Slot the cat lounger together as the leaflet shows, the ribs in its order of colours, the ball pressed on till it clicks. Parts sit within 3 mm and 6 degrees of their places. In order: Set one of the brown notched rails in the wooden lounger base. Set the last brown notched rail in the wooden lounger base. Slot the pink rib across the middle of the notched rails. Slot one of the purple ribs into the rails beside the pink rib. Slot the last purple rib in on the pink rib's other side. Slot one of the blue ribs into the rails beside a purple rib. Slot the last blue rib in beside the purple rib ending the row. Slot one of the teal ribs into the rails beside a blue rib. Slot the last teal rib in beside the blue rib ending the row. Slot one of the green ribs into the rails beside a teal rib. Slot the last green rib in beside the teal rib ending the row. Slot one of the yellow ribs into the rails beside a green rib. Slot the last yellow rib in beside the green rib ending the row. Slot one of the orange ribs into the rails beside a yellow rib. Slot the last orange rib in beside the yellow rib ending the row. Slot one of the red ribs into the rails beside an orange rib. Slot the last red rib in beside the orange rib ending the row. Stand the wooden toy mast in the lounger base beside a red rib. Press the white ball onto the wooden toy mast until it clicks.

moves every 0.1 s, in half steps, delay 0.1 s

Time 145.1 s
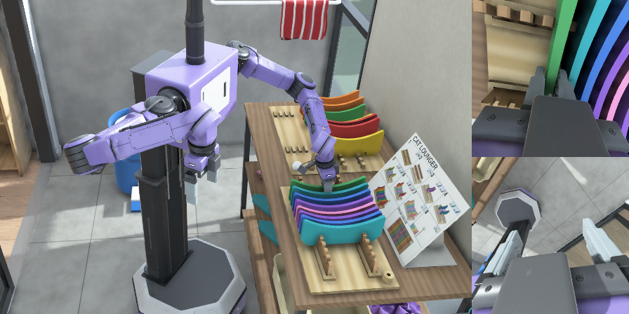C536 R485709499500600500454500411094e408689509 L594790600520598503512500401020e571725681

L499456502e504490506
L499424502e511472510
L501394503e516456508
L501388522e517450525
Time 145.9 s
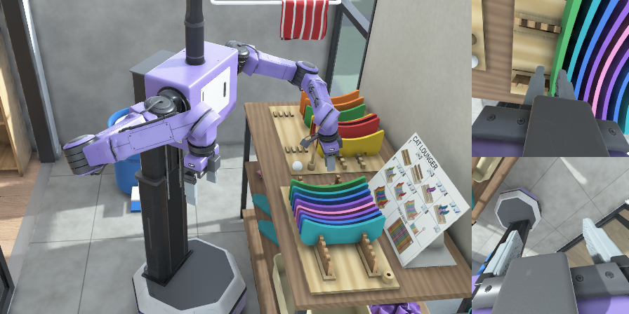C536 R484710499500600500454500411094e408689509 L594765608520598502512500401020e573714690

L506456625500500506500e468468612
L506458625500500506500e458466610
L505460627502500507500e450462610
L507466630502500507500e441462604
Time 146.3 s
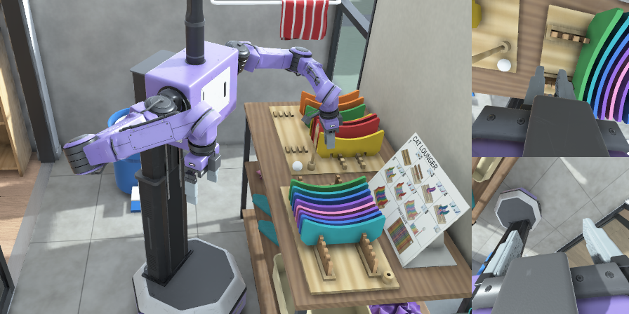C536 R485709500500600500454500411094e408689509 L595756629517599501511499401020e568708711

L507472630500500506500e433462599
L506482632500500506500
L507492634500500506500
L507502634502500507500
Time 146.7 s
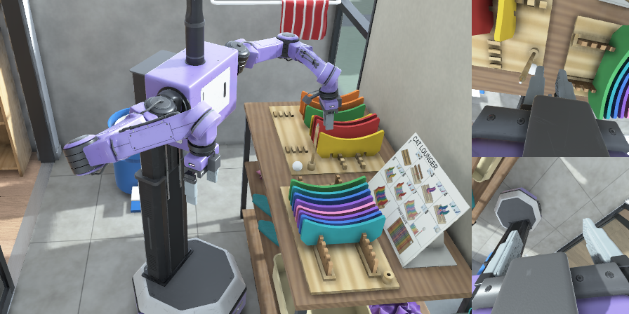C536 R485709500500600500454500411094e409689509 L597750653513599501511499401020e556701729

L506514632500500506500
L505526627500500506500e415462552
L506536625500498506500e424462541
L506542625
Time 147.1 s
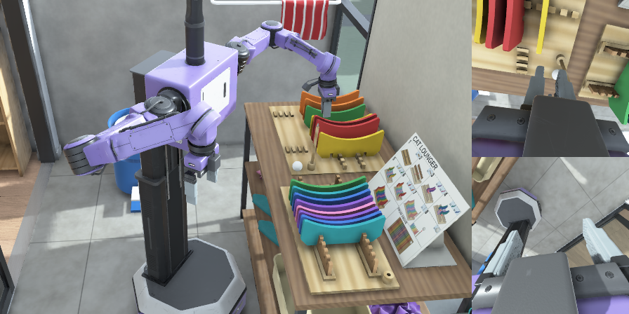C536 R484709500500600500454500411094e409689509 L598752677509600500511499401020e540694742

L508544626501500504500
L507544624501500504500
L507544624500500506500
L507544624
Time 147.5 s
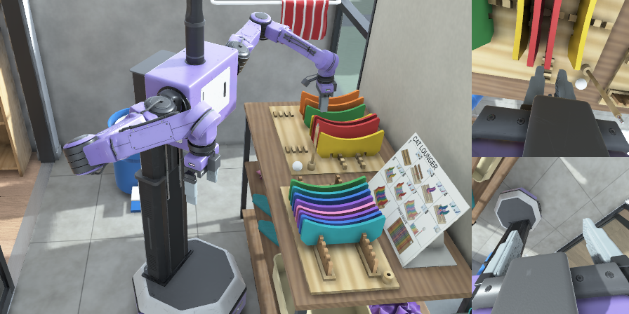C536 R484709500500600500454500411094e408689509 L599760699506600500511499401020e529689747

L507542624501500504500
L507542624501500504500
L507542624500500506500
L506540613
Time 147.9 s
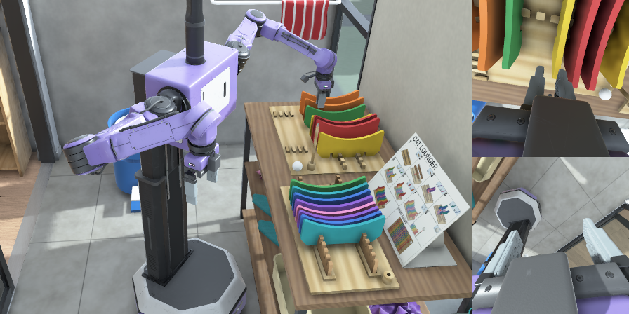C536 R484709500500600500454500411094e408689509 L600768722503600500512499401020e523688749

L504532591501500503500
L501522562
L502510530
L501502509500500500500
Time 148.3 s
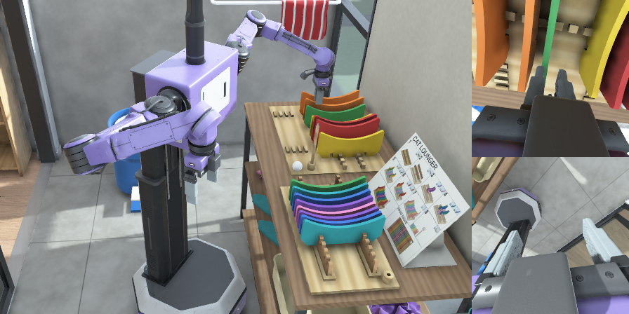C536 R485709500500600500454500411094e408689509 L601774739500600499512499401020e523689749

hold
hold
L500500500
L504504499
L513510500
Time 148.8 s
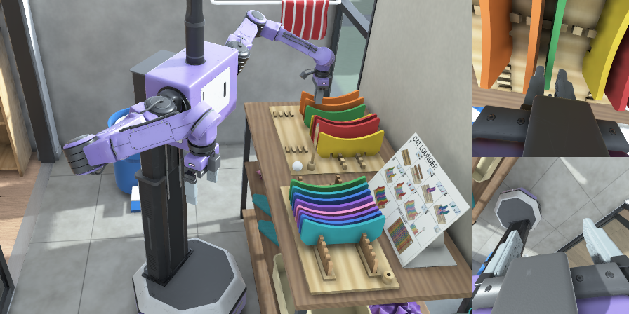C536 R484709500500600500454500411094e408689509 L601775741500600499512499401020e523689749

L525520501502500501500
L541532504
L557546506
L571558509
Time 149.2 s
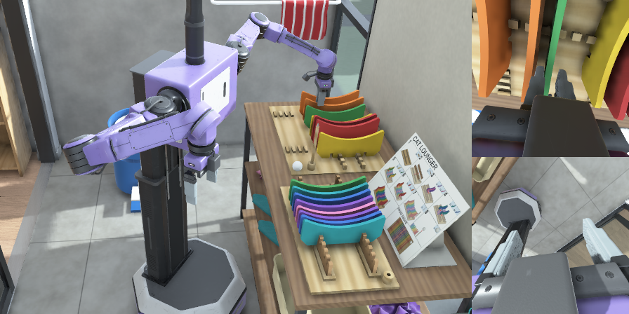C536 R484709500500600500454500411094e408689509 L605778741500600500512500401020e528691748

L576562508500500500500
L573560509
L559554506
L540546506
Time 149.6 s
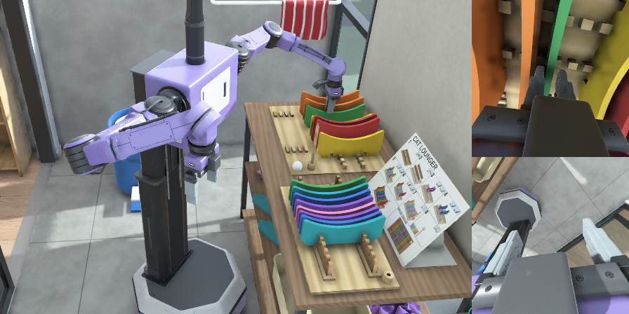C536 R485709500500600500454500411094e408689509 L618789742499600499512500401020e542698741

L522534504
L509518503
hold
hold
